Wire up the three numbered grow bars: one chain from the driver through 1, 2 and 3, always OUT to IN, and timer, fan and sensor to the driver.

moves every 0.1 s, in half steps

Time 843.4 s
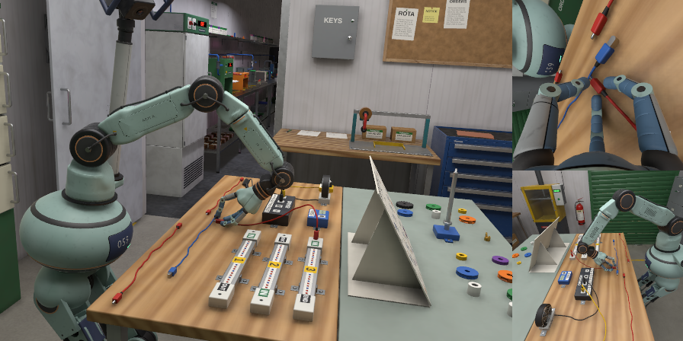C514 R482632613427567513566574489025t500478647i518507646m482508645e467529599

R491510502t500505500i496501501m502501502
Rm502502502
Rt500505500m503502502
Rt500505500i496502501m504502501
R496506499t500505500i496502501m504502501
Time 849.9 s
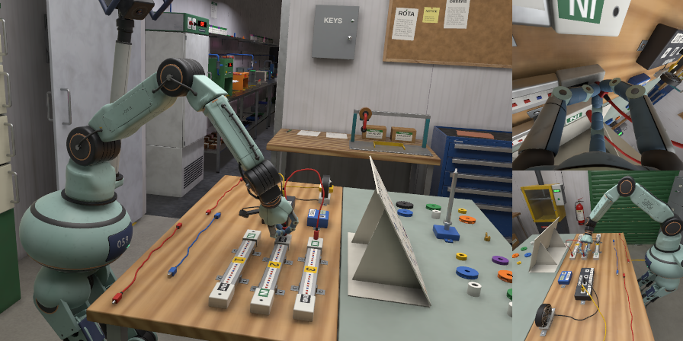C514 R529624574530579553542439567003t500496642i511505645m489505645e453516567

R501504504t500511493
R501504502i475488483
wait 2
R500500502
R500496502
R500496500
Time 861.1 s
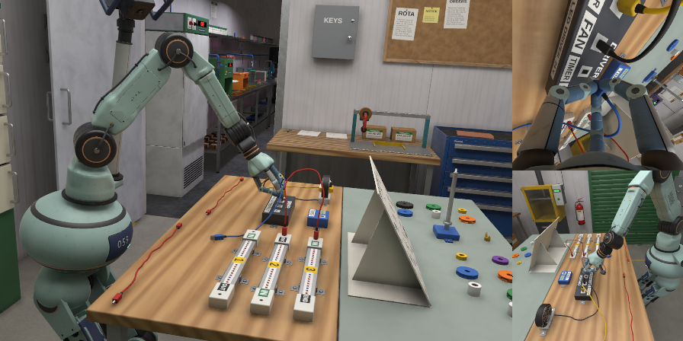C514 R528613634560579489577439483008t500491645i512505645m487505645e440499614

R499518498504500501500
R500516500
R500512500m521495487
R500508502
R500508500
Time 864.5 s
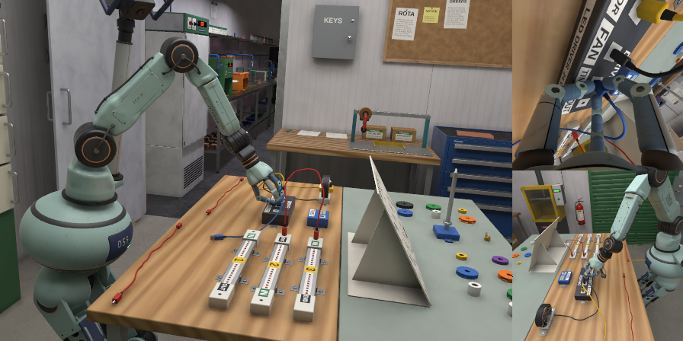C514 R527621634560579490577439482021t500484644i519508646m482509645e444502615

Rt500491502i503505501m497503501
R496496501t500492503i501502501m499502501
R483480504t500492503i499500500
R465462508500498502500t500492503
R446448510499498506500t500497501
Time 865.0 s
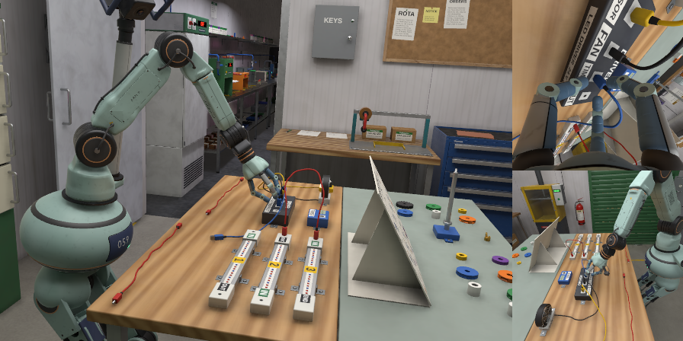C514 R522615635559580490578440483032t500475647i521512646m480511646e439498615

R432444508499496512500t500501500
R426450507497494520500t500502499
R425458503498492524500
R425466503497490528500
R422468500497490530500
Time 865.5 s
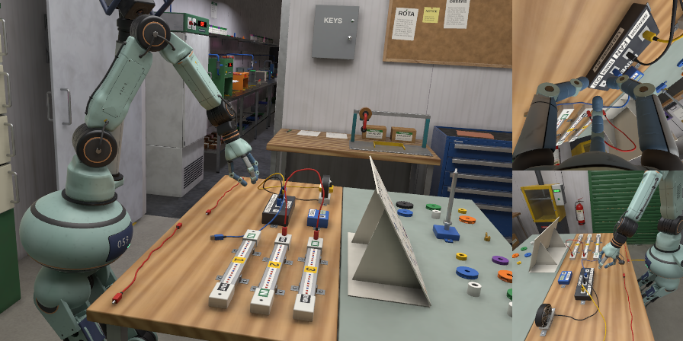C514 R503604636546589492588454489030t500476646i520512646m480511646e423487609

R417468494497488536500
R413468483498486543500
R413472459497484549500
R419478433496482552500
R439488409497482555500
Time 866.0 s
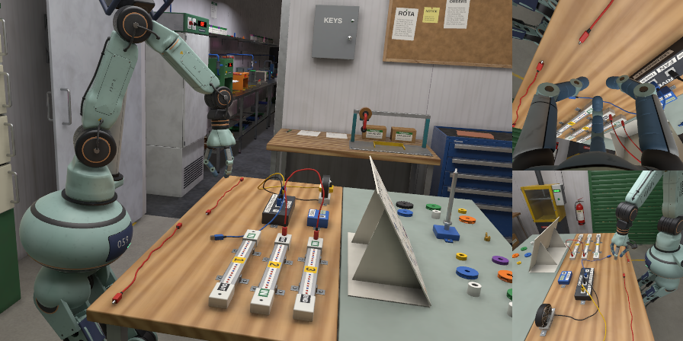C514 R478596625505600492600495505030t500476646i520512646m480511646e412482601

R462500392497482557500
R496514386495482556500
R527528387495482556500
R555540400494482552500
R573550411493482546500
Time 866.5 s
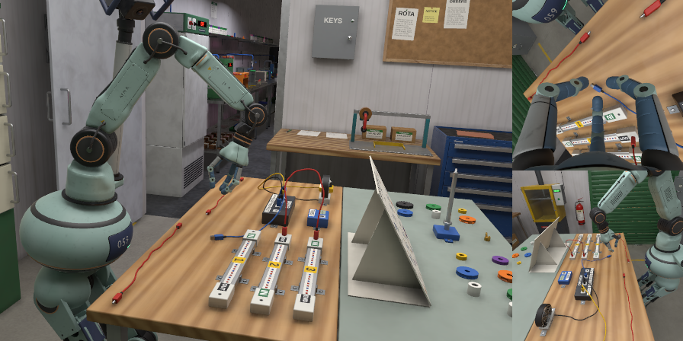C514 R482602597459590486588543520030t500476646i520512646m480511646e434492598

R574558421495486540500
R562566429496488534500
R536570445496490524500
R509570463497494514500
R492558482
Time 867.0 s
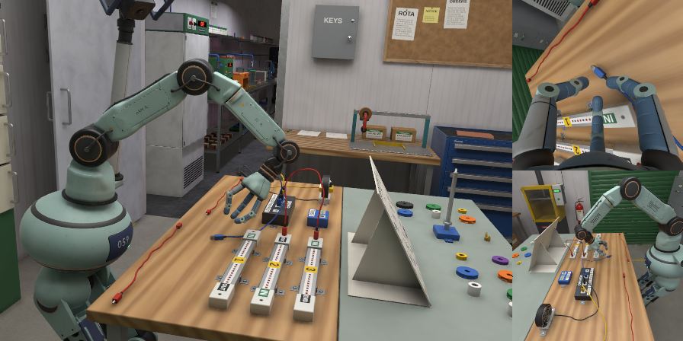C514 R491619582440578480573563526030t500476646i520512646m480511646e459517594

R488542491
R493522496
hold
hold
R498502500
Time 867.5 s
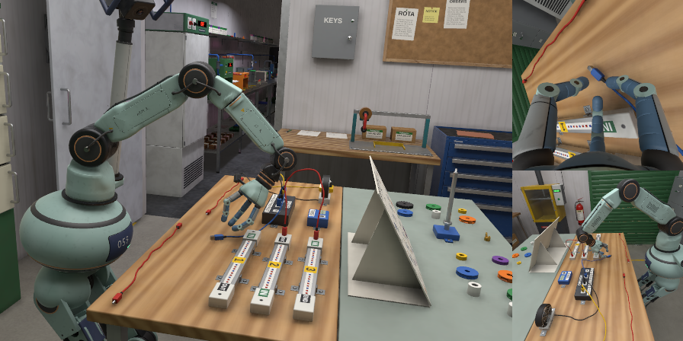C514 R490623582441578479574563526030t500476646i520512646m480511646e461519594

R492512498
R485522494500500502500
R479528493499500504500
R479530495
R479528495500498502500
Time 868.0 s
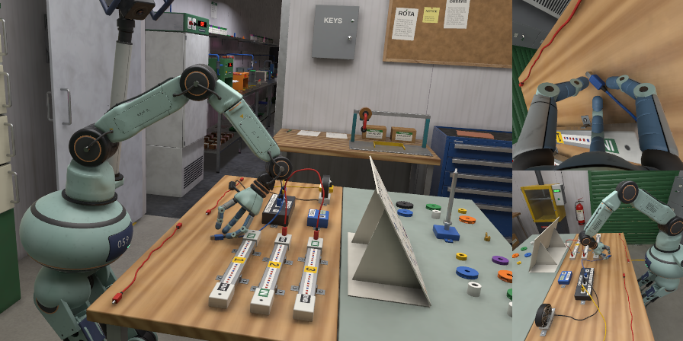C514 R485630580439577479572564525030t500476646i520512646m480511646e462520593

R483522494
R487516495
R491514496
Rm498503501
Rt500505500i498502502m502501502
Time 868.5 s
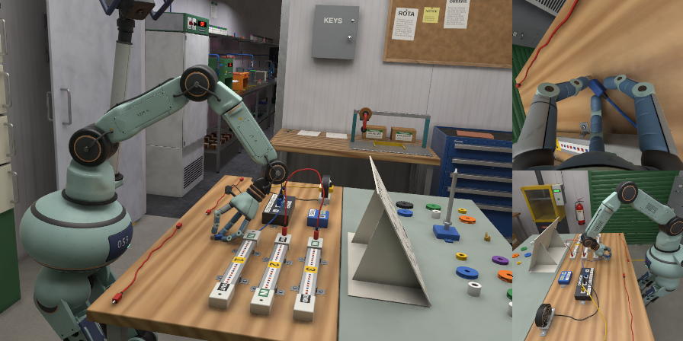C514 R483632580439577478572564526026t500476646i519507644m482507645e462521593

Ri498502502m502502502
Rt500505500i498502502
Rt500505500i497502502m503502502
Rt500505500m503502501
Rt500505500i497502501m503502501
Rt500501500i500503501m500503501
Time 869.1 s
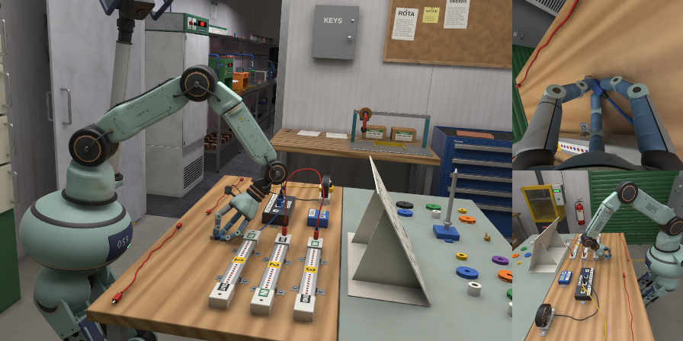C514 R483632580439576478572564526015t500484647i514505646m486505646e462521593

Rt500506497i493499497m507499497
Rt500511494i486495493m514495493
Rt500515492i482493490m518493490
R498504500
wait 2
R500480500
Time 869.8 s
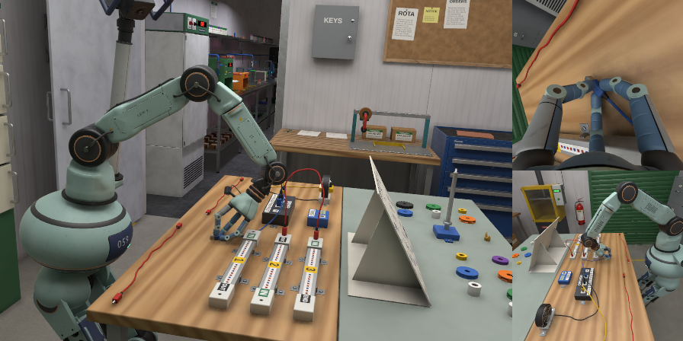C514 R483633579439576478572565526011t500486646i513504645m487504645e462521593

R500454500501502496500
R502424500501506488500
R509408504501508478500
R531406516501510469500
R555418528503512464500
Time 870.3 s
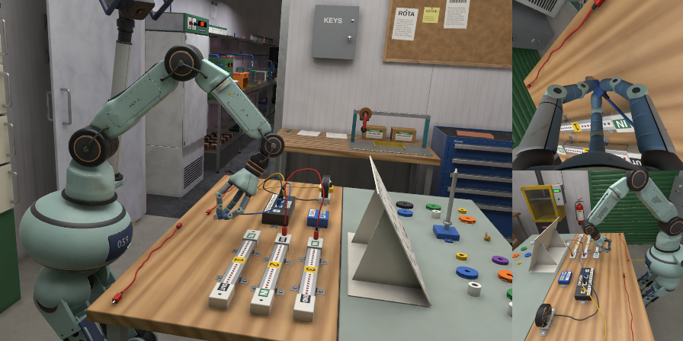C514 R486613581451585482582552522011t500486646i513505645m487505645e450505593

R581442538504514458500
R594468545503516453500
R599486549504518450500
R597496548504516448500
R599498549505516446500
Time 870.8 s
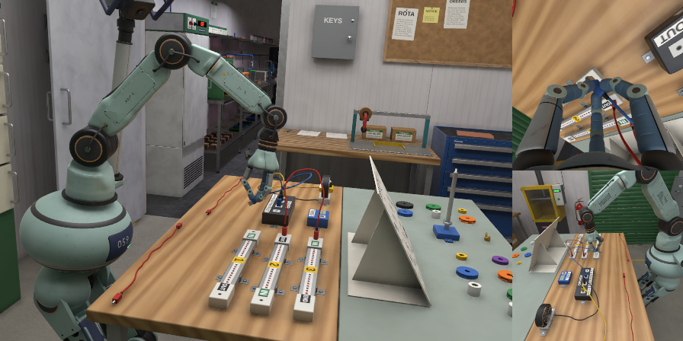C514 R511605593490599489599511510011t500486646i513505645m487505645e443499596

R599500549503518445500
R597504548502518447500
R599504550504516448500
R601504551504514450500
R599506550503514451500
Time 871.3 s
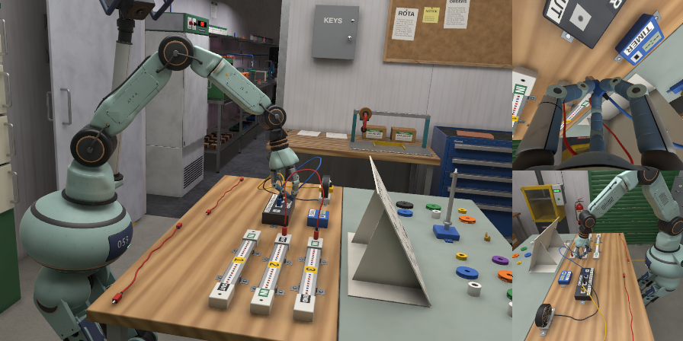C514 R540604606535593490593464494011t500486646i513505645m487505645e445501601

R597508550504512458500
R589512548502510466500
R575524539502508474500
R555534528503504480500
R530540513501502488500
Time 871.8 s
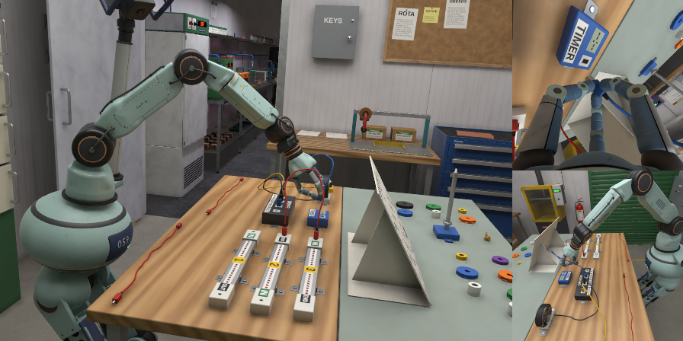C514 R562608617559580488579440484011t500486646i513505645m487505645e454511607

R511540505
R502524500
R498510500
hold
R500500500
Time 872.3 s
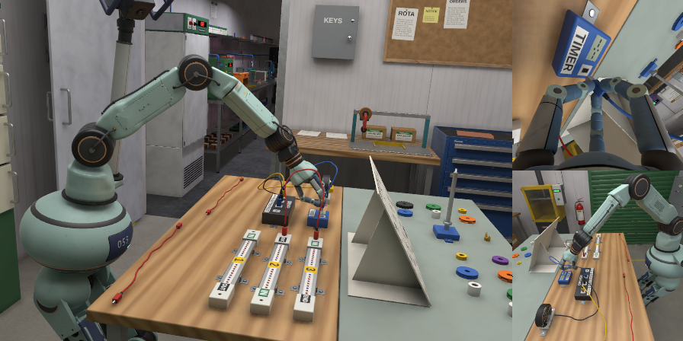C514 R563614618561579488577438484011t500486646i513505645m487505645e457514608

hold
hold
R500506498497500495500
R498510500496502489500
R498510501499502487500
R498508501499500487500
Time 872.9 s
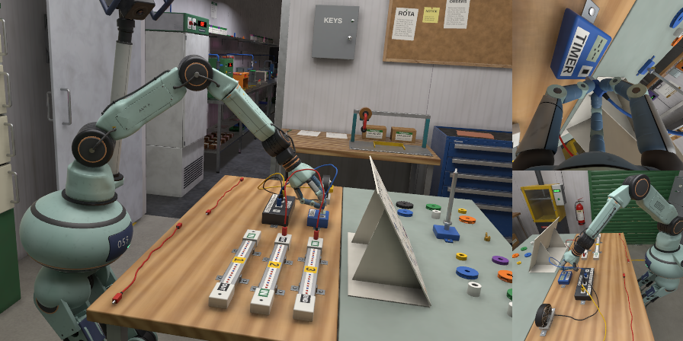C514 R563615618564575486574434485011t500486646i513505645m487505645e457515609

R498510500497500487500
R500510500498502489500
R500512502500502492500
R500512502499500494500
R500510500
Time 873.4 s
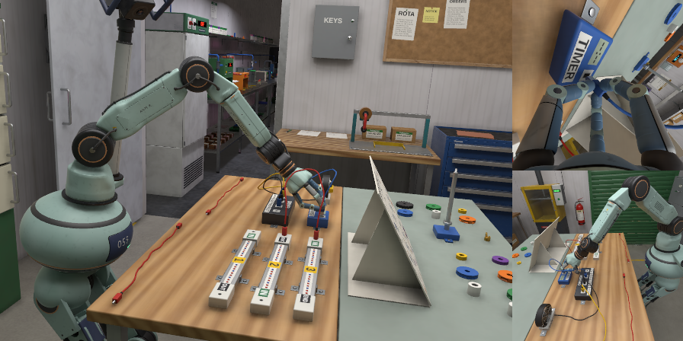C514 R563618618571568485567427485011t500486646i513505645m487505645e458516610

R500508500
R500508500
R500508500
hold
R500504500
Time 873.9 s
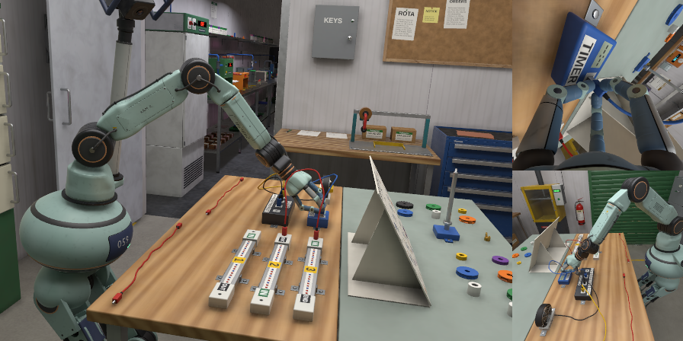C514 R563620618572568485566427485011t500487646i513505645m488505645e459517610

hold
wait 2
R500520500t500515492i480491488m520490488
R500536500t500518490i477489485m523488485
R500530498i476488484m524488484
Rt500509495i475489483m526491483
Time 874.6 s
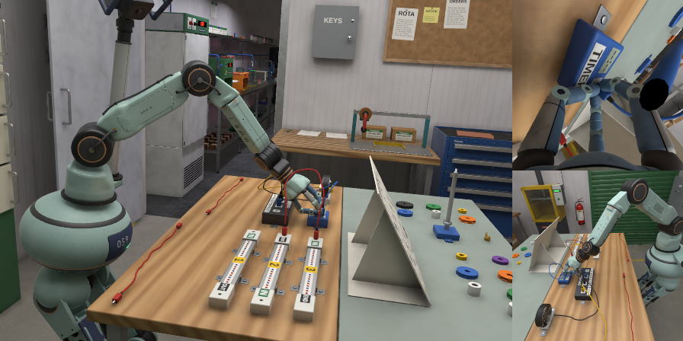C514 R562623618572568485566426485004t500495641i512504644m488503644e460519610

R507508498t500506497
R507500498
Ri474490482m527492482
R507500498
hold
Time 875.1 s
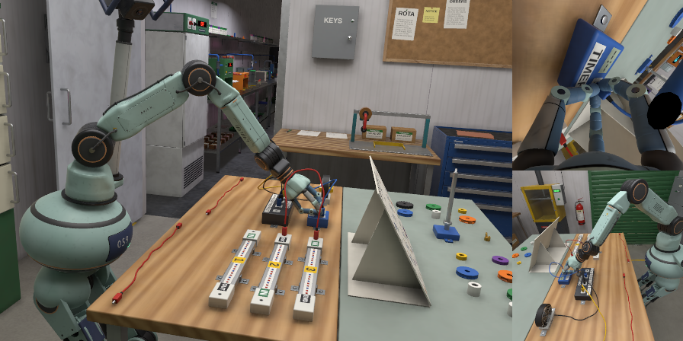C514 R562623618572568486567427485004t500495642i512503644m488502644e460518610

Ri473492482m528494482
hold
R504500499
R500500500t500506497i472492482m529495481
hold
Rt500504498i478494487m522492486
Rt500501499i492498496m508498496
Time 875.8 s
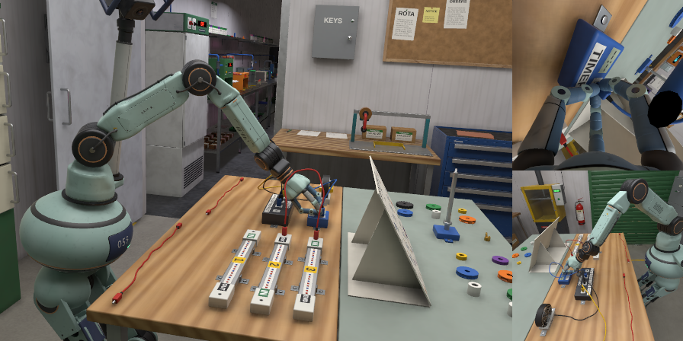C514 R562623618572568485566427485006t500494642i513504645m487503645e460518610

Rt500499500i501500500m499500500
Rt500497500i503502500m497502500
Rt500495500i504503500m496503500
Rt500486503i507507501m493507501
Rt500487504i507507502m495507502
Rt500488504i503505502
